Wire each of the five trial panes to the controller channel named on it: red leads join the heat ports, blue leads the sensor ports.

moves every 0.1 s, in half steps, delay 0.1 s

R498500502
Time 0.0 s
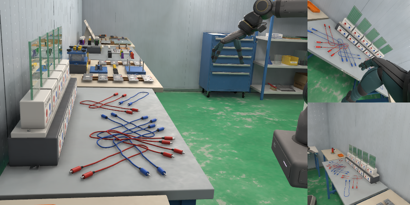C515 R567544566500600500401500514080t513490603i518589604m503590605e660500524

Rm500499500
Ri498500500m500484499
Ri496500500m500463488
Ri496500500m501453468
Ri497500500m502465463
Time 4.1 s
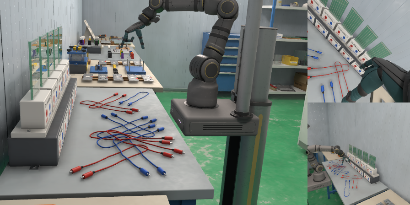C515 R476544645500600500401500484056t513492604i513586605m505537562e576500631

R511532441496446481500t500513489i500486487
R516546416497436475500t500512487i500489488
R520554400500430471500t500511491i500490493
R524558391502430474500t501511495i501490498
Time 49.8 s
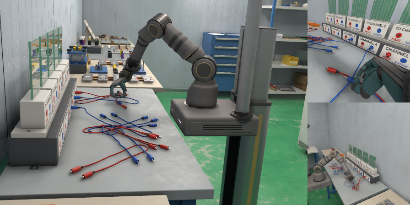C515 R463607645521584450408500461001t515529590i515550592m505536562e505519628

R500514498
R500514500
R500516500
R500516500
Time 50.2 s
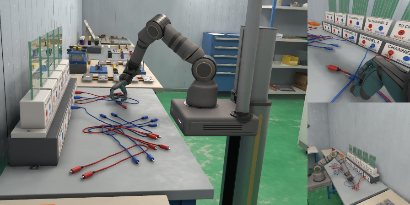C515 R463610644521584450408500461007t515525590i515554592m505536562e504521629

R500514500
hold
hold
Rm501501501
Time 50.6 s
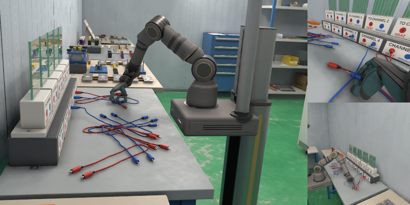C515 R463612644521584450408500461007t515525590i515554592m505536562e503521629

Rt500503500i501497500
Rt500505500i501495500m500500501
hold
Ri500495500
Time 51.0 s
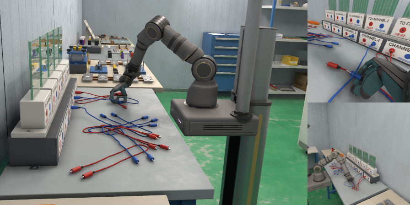C515 R463612644521584450408500461004t515527590i515552592m506537562e503522629

Rt499497500i500494500
Rt500501498i501495497m500500499
Rt501507496i502492495m500500497
Rt501512494i502490493
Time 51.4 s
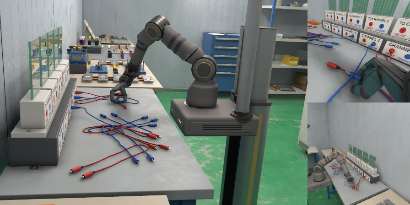C515 R463612644521584450408500461004t515526591i515549593m505536562e503521629

Rt501508497i501493496m500500497
Rm500500497
Rt500506498
Rt500503499i501495498m500500497
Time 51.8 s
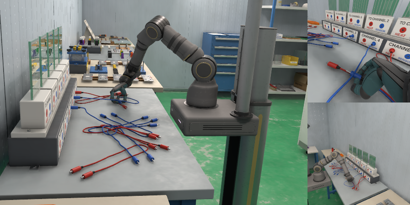C515 R463612644521584450408500461001t515528590i515549592m505536558e503522629

Rt500504499
Rm500500497
hold
hold
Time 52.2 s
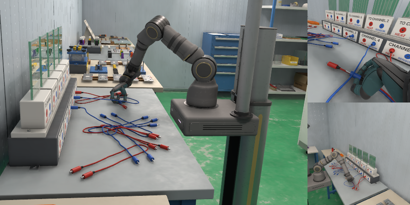C515 R463612644521584450408500461002t515528590i515549592m505536555e503521629

Rm500501499
Rt500505498i501494497
R496500507t500508497i501492496m500501499
R492498519
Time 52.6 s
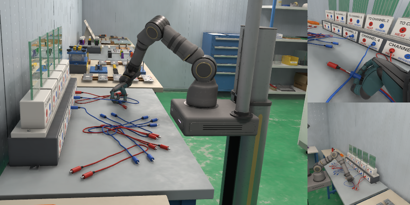C515 R463612644521584450408500461002t515528590i515549592m505537554e503521629

R488498528
R485498532
R485500532i502491495
R485498530
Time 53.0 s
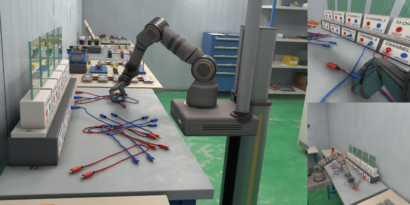C515 R461612648521584450408500461002t515528590i515549592m505538553e502523631

R489492524500504500500
R491482514502512498500
R488464510507524495500e513470476
R482444508512538492500e523450458
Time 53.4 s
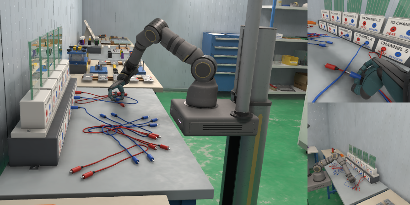C515 R459610652520584449407501464002t514528590i516548592m505538553e502525633

R469426512518552485500
R458414515522564482500
R447412519521570478500t501509496i501490495
R440414522520576476500t502511495i502489493
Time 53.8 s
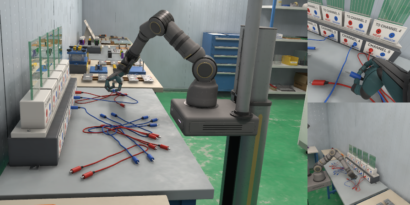C515 R453597654512588454401512498002t514528590i515548592m505538553e509513623

R433420524515578477500t502513494i503487492
R427426527512582480500t502514493i503486491e507492440
R422434528509584488500t502515492i503485490e494506443
R420442528505588495500t502516491i503484489e485516446
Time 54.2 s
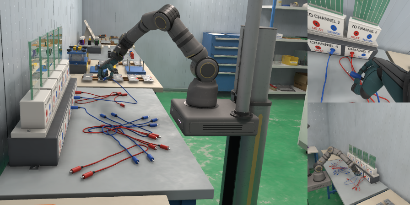C515 R443586658505590457410522537001t514529590i515548592m505538553e511510616

R419454525505588505500e481524447
R417464523505588513500e475532443
R416478521510586521500e471546436
R416488519515584526500e462562430
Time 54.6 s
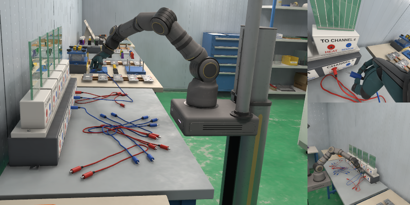C515 R429579663483591463437519576001t514529589i516548592m505538553e508514607

R419500513517576524500
R425508508518568522500
R434514504515554518500
R447516501512542513500
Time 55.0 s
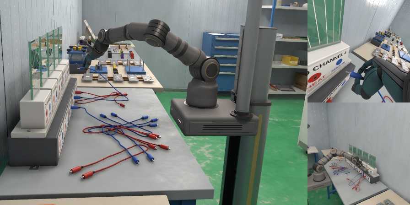C515 R416578666460590484473505596001t514530589i516548592m505538553e502525596

R464514498508528508500
R480510500503516503500
R490506500502508500500t503514493i502485490
Rt502510496i501488493m500500499
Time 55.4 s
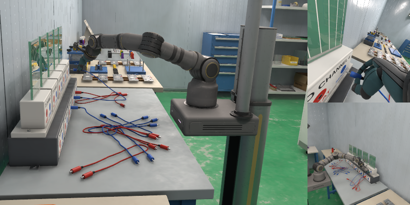C515 R409580666454589494488500599001t514530589i516548592m505538553e497536593

Rt502506498i501492496
hold
hold
Ri500492495
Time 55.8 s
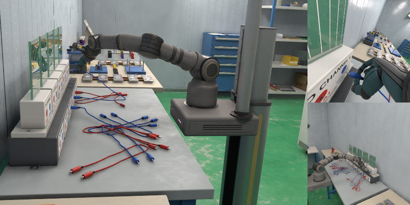C515 R409581666454589495489500599001t514528590i517548592m505538552e497537593

hold
R500498502500506500500
R500498502500514498500
R500500502500520498500
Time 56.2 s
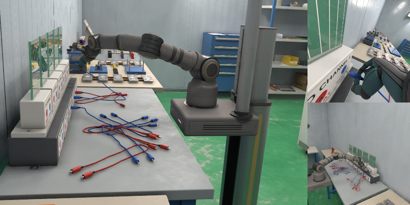C515 R409580666454589495490500600002t514528590i516548592m505538552e497537593

R499500504501522496500
R498500502500516498500
R494500501
R488500497
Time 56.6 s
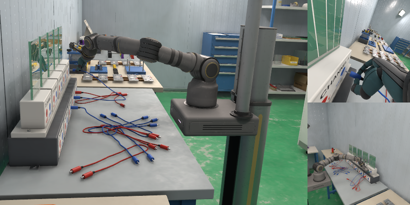C515 R409581666455589501501500600002t514528590i516548592m505538552e495541593

R484498497
R486498497
hold
hold
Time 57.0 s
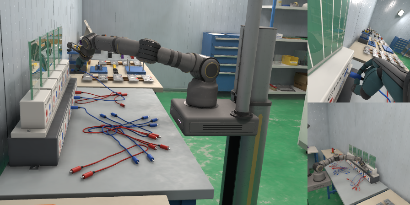C515 R407580666455589501501500600002t514528590i516548592m505538552e494542594

Rt503509496
Rt503511495i501490494
Rt503512494i502489493
Rt503514493i502487492
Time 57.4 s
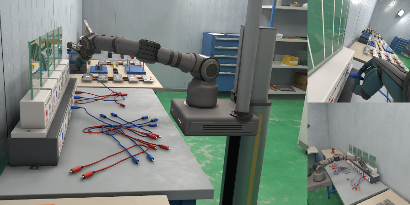C515 R407580666455589501501500600001t514528590i515548592m505538552e494543595

Rt504515492i503486491
R492500500490500498500t504519489i504483488
R482500498471502492500
R476500497451502489500
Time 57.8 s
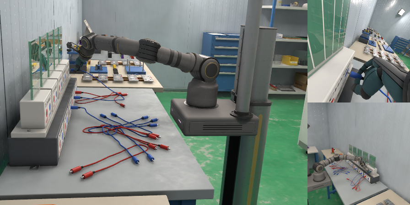C515 R406581665456590499501502600001t514529589i516548591m505538552e494542595

R480498498439500489500i504482488
R484496499453500492500
R484498497492498498500
R485500495534498505500e498520451
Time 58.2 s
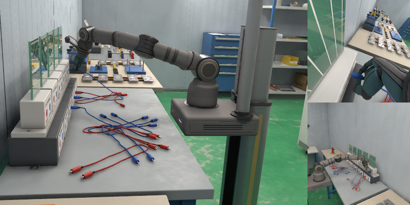C515 R404580665461588475503529596000t511530589i515548591m505538552e492540611

R485500493559498509500e502536404
R485500493561498509500e504542409
R487498495
R489498495522498503500
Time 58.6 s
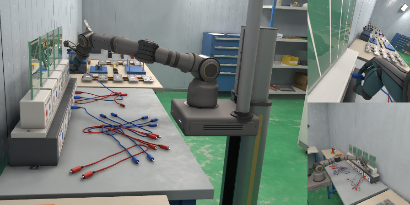C515 R403580665457590501502500600000t511531588i515548592m505538552e493545598

R498498500
R500500500
hold
hold
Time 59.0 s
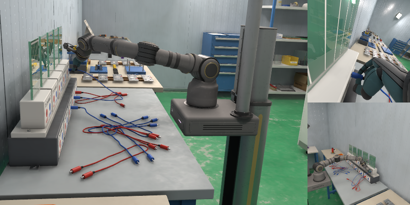C515 R404580665456590504502496600000t512530589i515548592m505538552e493545596

hold
R490500498478504497500
R482500496455506492500
R480500498435506490500
R482498498435502490500t505517491
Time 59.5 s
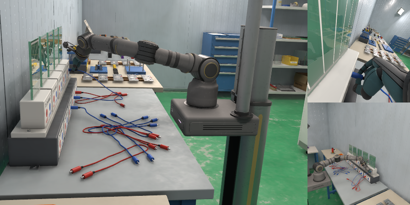C515 R403581665457590497504505600000t511531588i515548592m505538552e492544601

R486496499472500496500
R490496498516498503500
R493496496552498507500
R493496496565498510500e506532389
